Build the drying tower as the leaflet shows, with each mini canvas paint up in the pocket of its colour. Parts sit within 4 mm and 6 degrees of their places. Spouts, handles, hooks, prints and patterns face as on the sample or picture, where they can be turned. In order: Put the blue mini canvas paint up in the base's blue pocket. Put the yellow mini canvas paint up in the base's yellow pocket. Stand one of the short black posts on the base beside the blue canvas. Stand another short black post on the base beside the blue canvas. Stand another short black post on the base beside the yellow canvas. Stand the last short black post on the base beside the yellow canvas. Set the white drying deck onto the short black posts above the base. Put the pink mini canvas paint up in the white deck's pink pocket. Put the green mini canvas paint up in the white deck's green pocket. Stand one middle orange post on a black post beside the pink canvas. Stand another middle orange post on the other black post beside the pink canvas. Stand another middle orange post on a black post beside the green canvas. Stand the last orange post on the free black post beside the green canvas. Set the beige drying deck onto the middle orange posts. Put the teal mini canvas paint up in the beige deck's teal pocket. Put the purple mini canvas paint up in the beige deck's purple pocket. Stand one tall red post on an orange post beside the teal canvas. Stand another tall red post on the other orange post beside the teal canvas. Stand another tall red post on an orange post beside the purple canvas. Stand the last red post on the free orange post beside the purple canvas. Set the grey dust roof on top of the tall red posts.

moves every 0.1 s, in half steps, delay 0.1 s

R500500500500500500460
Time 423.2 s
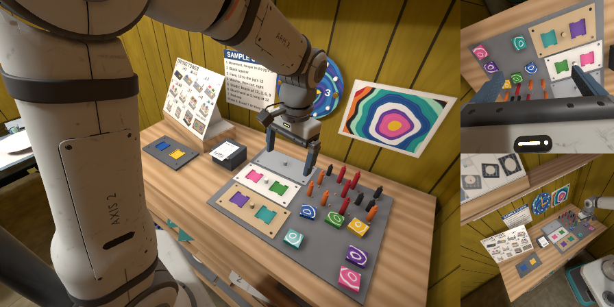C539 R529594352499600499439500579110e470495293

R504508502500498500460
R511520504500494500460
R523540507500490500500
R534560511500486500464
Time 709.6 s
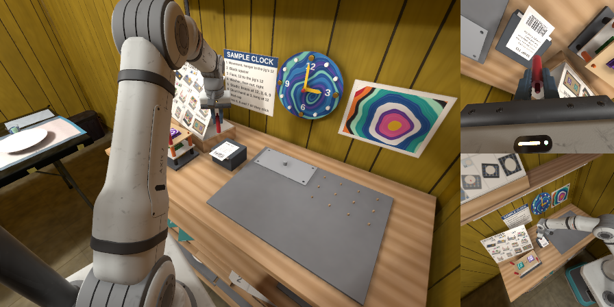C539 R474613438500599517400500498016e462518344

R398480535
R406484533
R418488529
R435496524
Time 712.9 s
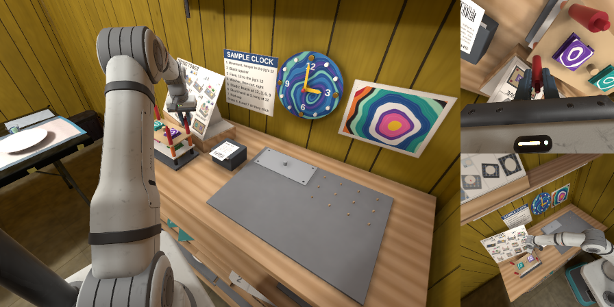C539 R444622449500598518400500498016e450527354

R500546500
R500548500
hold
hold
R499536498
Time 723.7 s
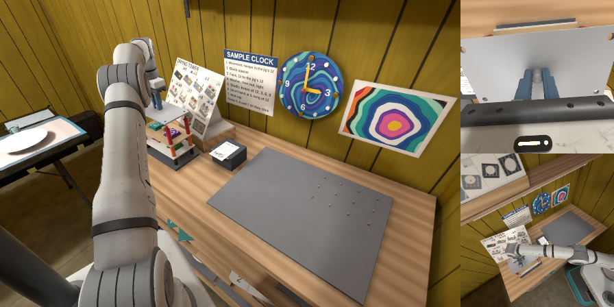C539 R416606456500600499422500563016e436546365

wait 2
R502502499
R502506499
R500510500497500500500
R500510500
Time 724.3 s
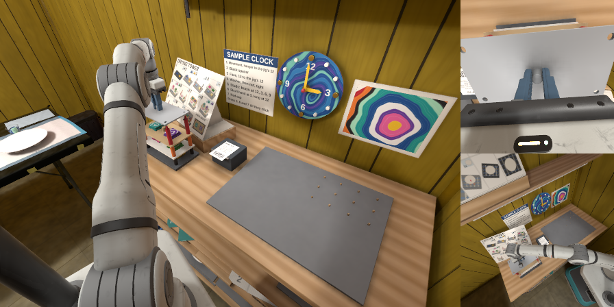C539 R416607455500600499422500563016e436546365

R500510500
R500506500
R500508500
R500510500
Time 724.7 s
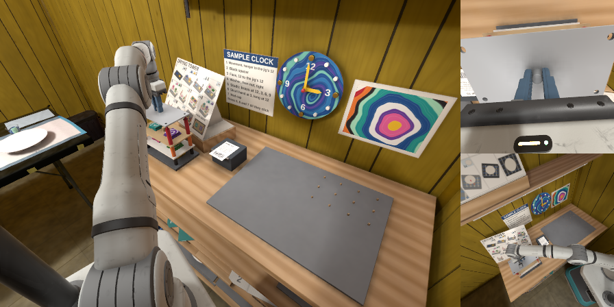C539 R416609456500600498422501563016e436547366

R500510500
R500508500
R500508500
R500508500
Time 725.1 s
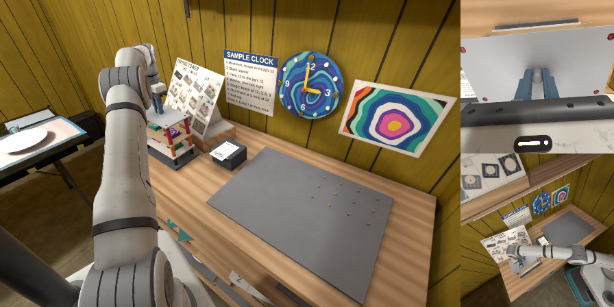C539 R416611456500600498422501563016e436548366

R499508498
R499508498
R500504500
hold
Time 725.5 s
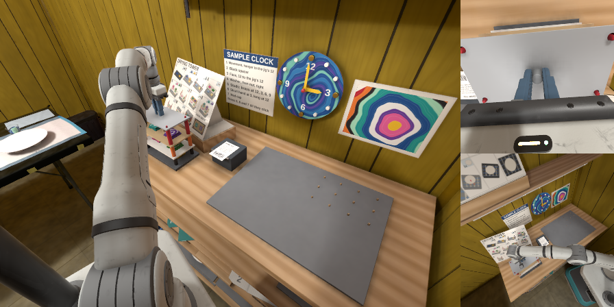C539 R416613456500600498422501563016e436547366

hold
hold
R500500497500500500510
hold
R500500500
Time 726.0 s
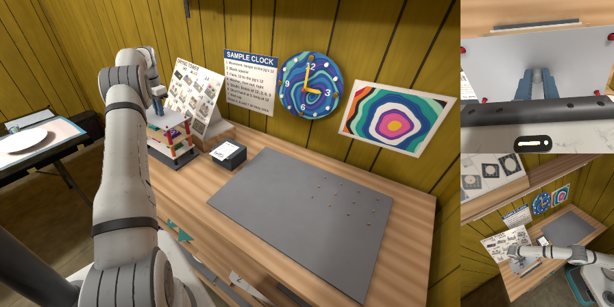C539 R416613455500600499422501563021e436547366

hold
R500492500
R499478498
R500456497
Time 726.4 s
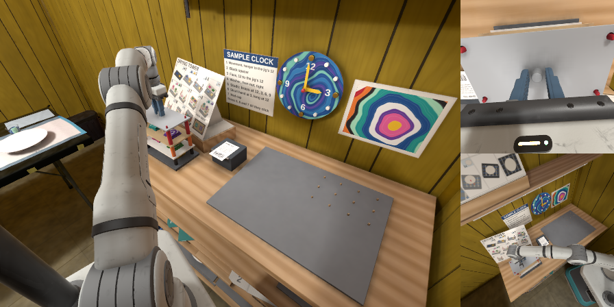C539 R416611455500600498422501563026e436547366

R500438497
R502420493500500500514
R503412485
R504412479
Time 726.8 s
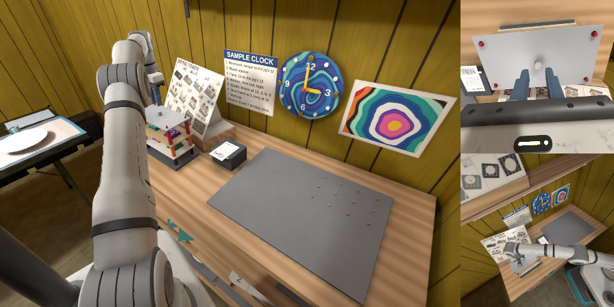C539 R416596454500600499422501562027e437544364

R505418478
R504434479
R504450482
R503472485
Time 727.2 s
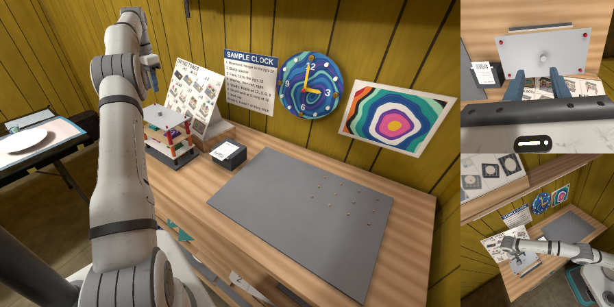C539 R417581450500600499422501562040e437539361

R503492490
R502504496
R500506500
R500502500
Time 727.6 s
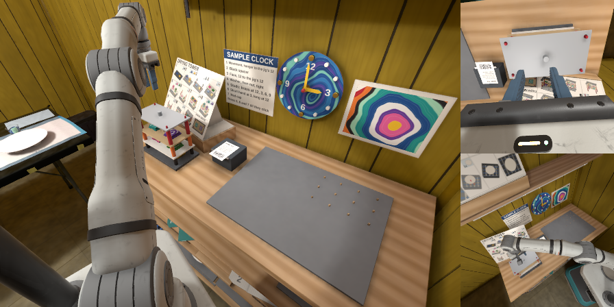C539 R418580448500600498422501562040e438537360

hold
hold
hold
hold
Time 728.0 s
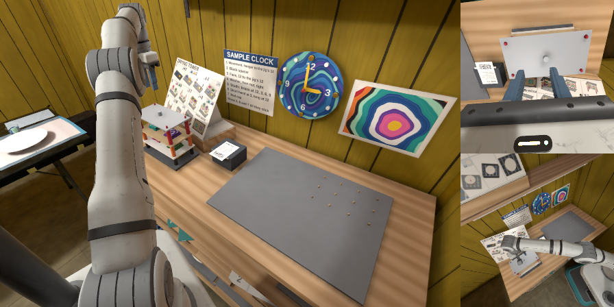C539 R418580448500600498422501562040e438537360

hold
hold
hold
hold
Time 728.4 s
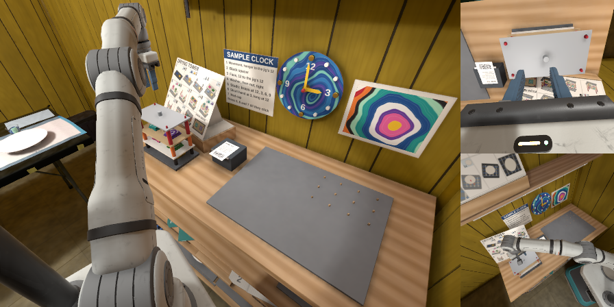C539 R418580448500600498422501562040e438537360

done
